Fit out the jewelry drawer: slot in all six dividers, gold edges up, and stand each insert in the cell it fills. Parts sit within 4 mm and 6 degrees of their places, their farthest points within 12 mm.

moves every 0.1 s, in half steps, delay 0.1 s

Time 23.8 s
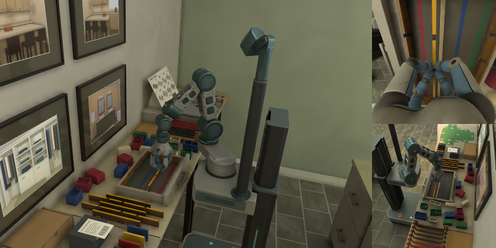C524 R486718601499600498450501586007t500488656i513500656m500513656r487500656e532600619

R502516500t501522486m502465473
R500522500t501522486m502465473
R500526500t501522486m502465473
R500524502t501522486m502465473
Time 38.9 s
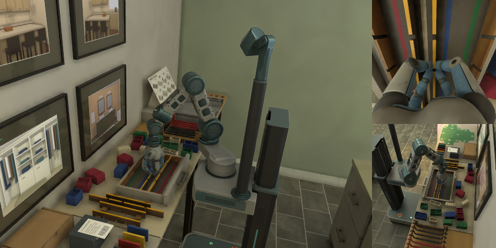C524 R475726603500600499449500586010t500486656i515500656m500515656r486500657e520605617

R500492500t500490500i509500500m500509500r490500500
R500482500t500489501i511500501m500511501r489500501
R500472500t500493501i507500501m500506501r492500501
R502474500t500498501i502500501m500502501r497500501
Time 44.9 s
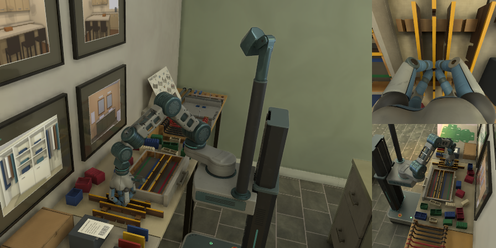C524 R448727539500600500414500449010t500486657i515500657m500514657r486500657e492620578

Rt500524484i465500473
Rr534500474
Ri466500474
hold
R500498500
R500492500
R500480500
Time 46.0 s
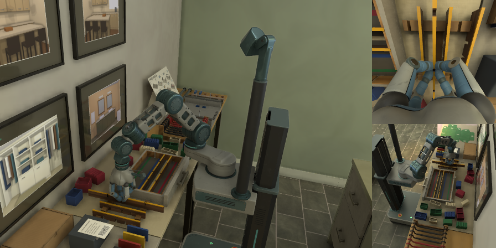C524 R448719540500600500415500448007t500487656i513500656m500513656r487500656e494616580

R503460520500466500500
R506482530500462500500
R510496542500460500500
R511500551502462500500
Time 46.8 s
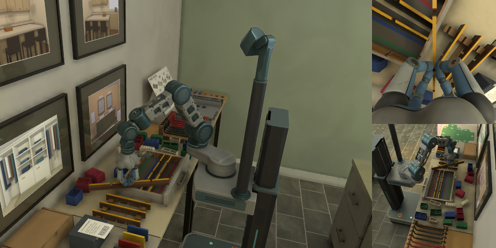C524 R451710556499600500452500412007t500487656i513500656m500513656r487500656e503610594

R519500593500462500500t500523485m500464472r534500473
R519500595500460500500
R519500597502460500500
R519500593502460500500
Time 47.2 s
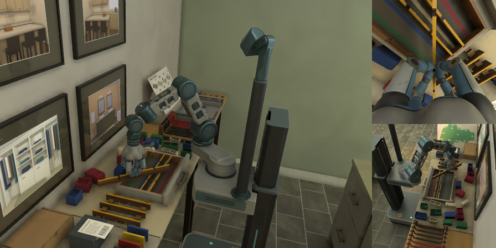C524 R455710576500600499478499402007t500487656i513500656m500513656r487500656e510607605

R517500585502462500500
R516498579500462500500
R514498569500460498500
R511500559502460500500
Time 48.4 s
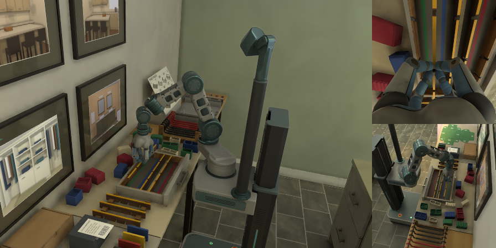C524 R461713607500600500550500413007t500487656i513500656m500513656r487500656e518605619

hold
R500502500
hold
hold
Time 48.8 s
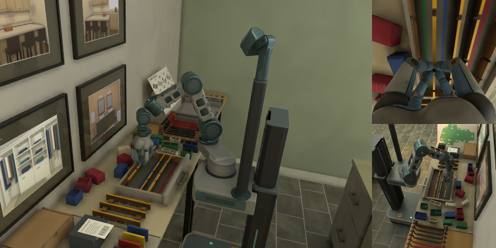C524 R461714607500600500550500413007t500487656i513500656m500513656r487500656e517606619

R500500500500498500500
hold
hold
R500500500502500500500
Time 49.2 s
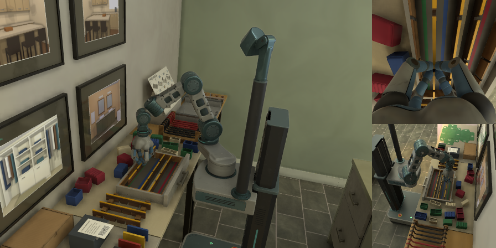C524 R461714607500600500551500414007t500487656i513500656m500513656r487500656e517606619

R498502502504500498500
R496506502504500498500
R496506502504500498500
R500506500
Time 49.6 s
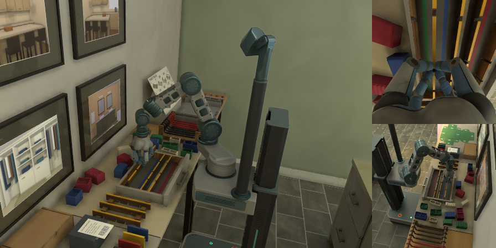C524 R460715607501600502551501414007t500487656i513500656m500513656r487500656e516606618

R502506498
R504504498
R506502498
R508502500
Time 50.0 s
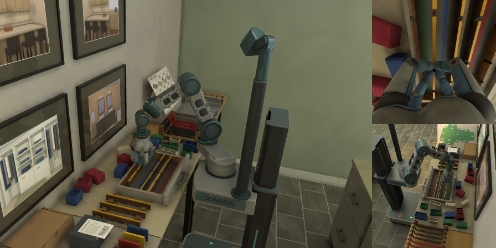C524 R461716607501600503551502414007t500487656i513500656m500513656r487500656e515606617

R508504500
R504506498498500500500
R498508496496500500500
R494508498
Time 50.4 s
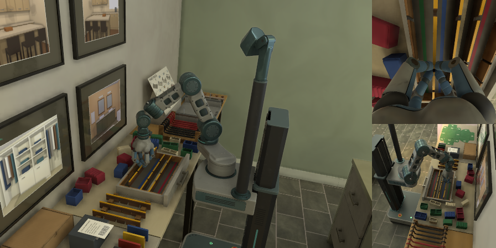C524 R462717607501600502551501414007t500487656i513500656m500513656r487500656e516606617

R494504500498498500500
R494502500498496502500
R494502502498496502500
R498504502
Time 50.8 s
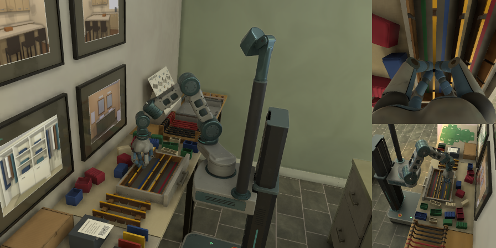C524 R461718607501600501552500414007t500487656i513500656m500513656r487500656e514607618

R502506504498502500500
hold
R502502502
hold
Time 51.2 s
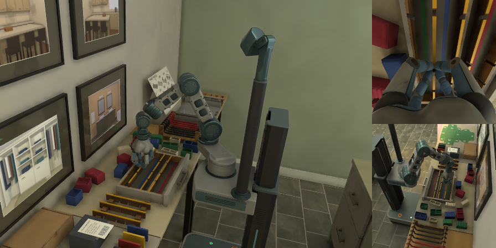C524 R461719607501600500551499414007t500487656i513500656m500513656r487500656e514607618

hold
R500500500
R500502500
R500504500t500521487r535500472
R500510500
R500518500
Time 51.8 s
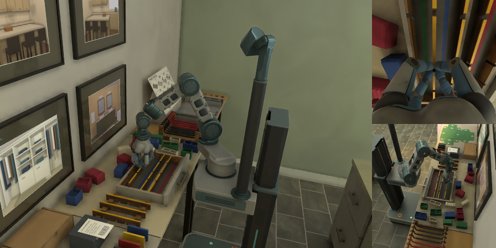C524 R461720607500600499551499414007t500487656i513500656m500513656r487500656e514607618

R500524500
R500524500
R500520500
R500514500
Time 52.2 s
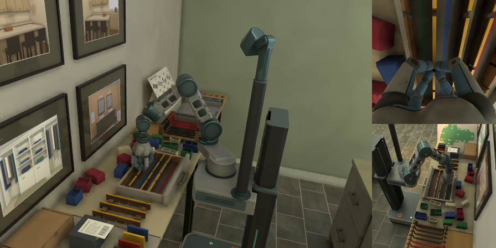C524 R461724607501600499551499414007t500487656i513500656m500513656r487500656e511609618

R500506500
hold
hold
Rt500511494i481500488m500480488r519500488
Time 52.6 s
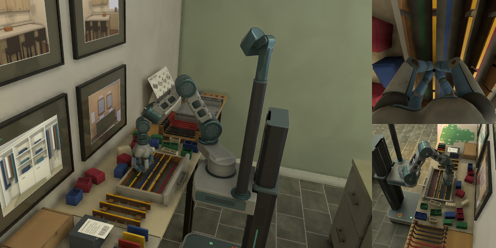C524 R461726607500600500551499414007t500487656i513500656m500513656r487500656e510610617

R500498500t500500501i501500500m500501500r499500500
R500496500t500498500i502500500m500502500r498500500
R500496500t500496500i504500500m500504500r496500500
R500494500t500492500i508500500m500508500r492500500
R500492500t500490500i510500500m500510500r490500500
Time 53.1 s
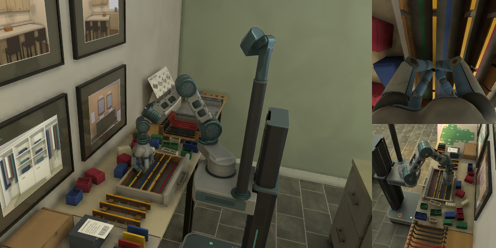C524 R461725607501600500551499414014t500484656i517500656m500517657r483500656e511609617

R500482500t500492501i508500501r492500501
R500474500t500497501i503500501m500504501r496500501
R500474500m500501501r499500501
R500482500
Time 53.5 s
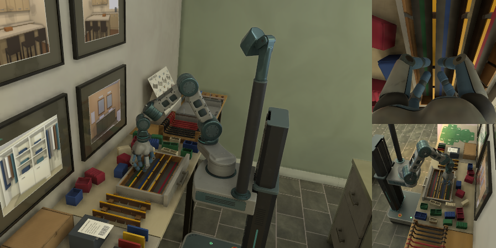C524 R461721607500600500551499414031t500475657i525500657m500525657r475500657e513608618

R500492500
hold
hold
hold
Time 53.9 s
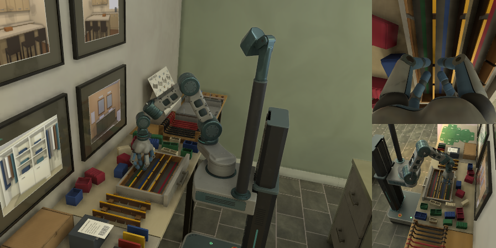C524 R461720607501600500551499414031t500475658i525500657m500525658r475500657e514607618

hold
hold
R500490498500502500500t500502500i498500500m500498500r502500500
R500482496500506500500t500506498i492500497m500491497r508500497
R501482490500512500500t500504500i496500500m500496500r504500500
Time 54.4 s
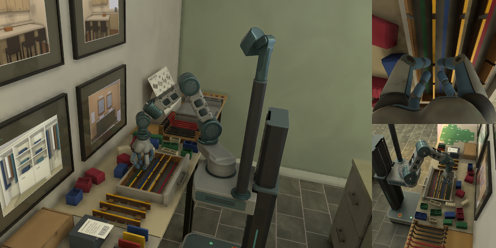C524 R461718607500600499550499414029t500477658i524500657m500524658r476500657e514607618

R501490482500520500500t500506497i491500496m500490496r509500496
R500496468500530500500t500500501i501500501m500501501r500500501e501504490
R500498456500536500500t500505498i493500497m500492497r507500497
R503500440500540500500t500497501i504500502m500503501r496500502
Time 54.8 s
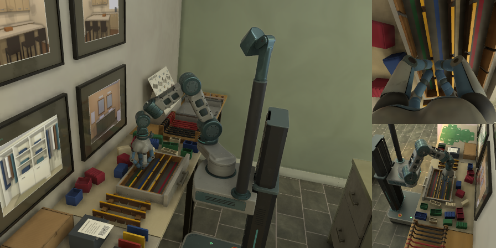C524 R461716602500600500535500406017t500481656i518500655m500517656r482500656e516606617

R502500426500540500500t500498501i503500502m500503502r497500502
R501500410500538500500m500505502
R503500400500538500500
R502500392500540500500
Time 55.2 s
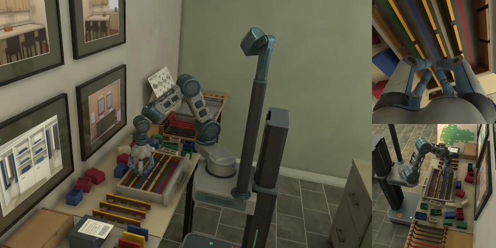C524 R461716585500600500507500400021t500480657i520500657m500519657r480500657e514607611

R502500388500540500500
R502500388500540500500
R502500386498540500500
R502500386498540500500
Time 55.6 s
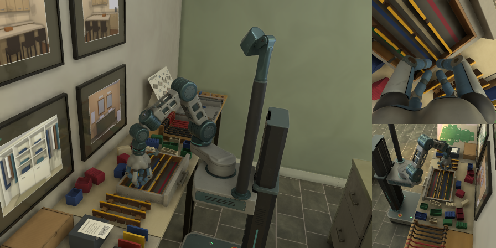C524 R462716562500600500478500402022t500480657i520500657m500520657r480500658e509608599

R502500388500540500500e479522439
R502500388500540500500
R504500390498538500500
R502500396498538500500
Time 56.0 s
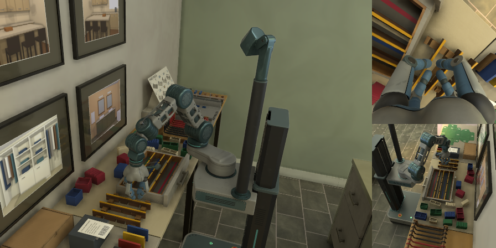C524 R463716538500600501451500413022t500480657i520500657m500520657r480500658e504612585

R501500406498540500500
R502500420500540500500
R500502432500540500500
R499504448500538502500
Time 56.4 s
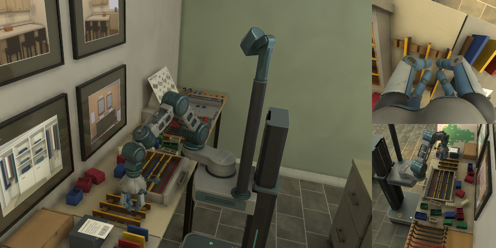C524 R463716519500600501429501430022t500480657i520500657m500520657r480500658e500616572

R500508462498534502500
R501518478498526500500
R501522488498516500500
R500518494500508500500
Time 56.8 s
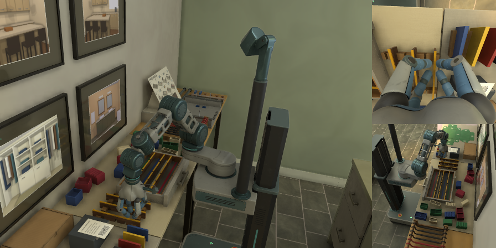C524 R463719512500600500415500448022t500480657i520500657m500520657r480500658e498619565

R500510498
R500504500
R500502502
hold
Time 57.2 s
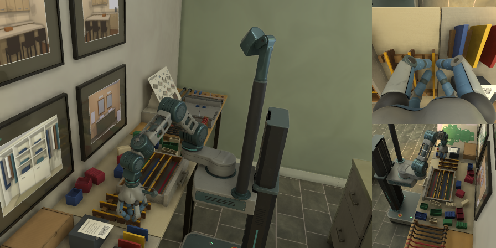C524 R463721511500600500414500450022t500480657i520500657m500520657r480500658e498620563

hold
R500504500
R500510500
R500520500
R500526502
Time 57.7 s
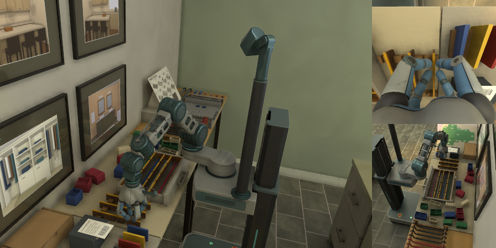C524 R463722511500600500414500449022t500480657i520500657m500520657r480500658e498620563

R500524502
R500514500
R500506500
R500502500
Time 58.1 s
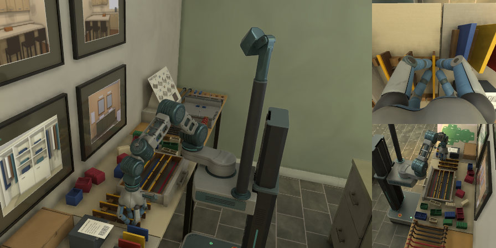C524 R463727512500600500414500449022t500480657i520500657m500520657r480500658e497622562

hold
hold
Rt500505500i495500500m500495500r505500500
hold
Rt500505500r505500500
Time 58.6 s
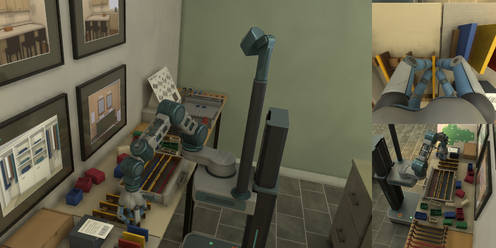C524 R463727512500600500414500449018t500482658i518500657m500518657r481500658e497622562

Rt500505500i495500500m500495500r505500500
Rt500505498i493500497m500493497r508500497
Rt500514492i478500487m500478487r522500487
Rt500523484i466500474m500466474r534500474
Rt500524483i463500471m500463471r537500471
Rr535500472
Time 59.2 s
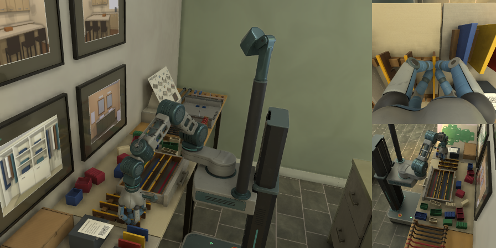C524 R463727512500600500414500449008t500487656i514500656m500514656r487500657e497622562

Ri465500473m500465473r535500473
Rt500522485
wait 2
R500492500
R500480502
R502456504
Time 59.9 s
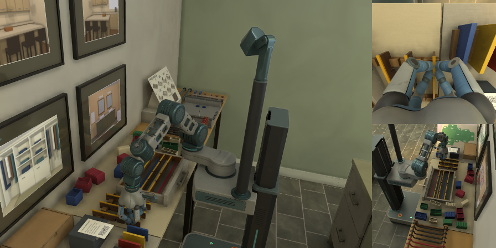C524 R463727512500600500414500449007t500487656i513500656m500513656r487500656e497622562

R505436512
R512430529
R519440551
R528462575
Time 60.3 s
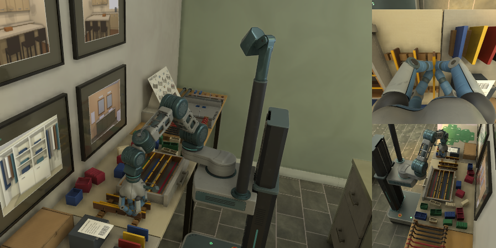C524 R464715514500600500414500449007t500487656i513500656m500513656r487500656e500616567

R535484592500500500500
R539496602e544474578
R540498606e546478580
R540498606
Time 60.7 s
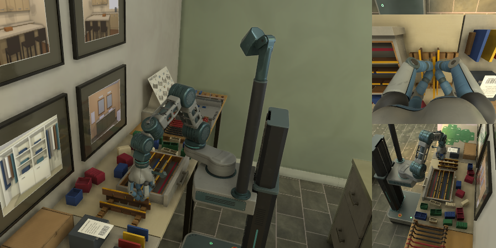C524 R471710532499600500414499449007t500487656i513500656m500513656r487500656e508609583

R540500606
R540500606
R540500606
R540500604
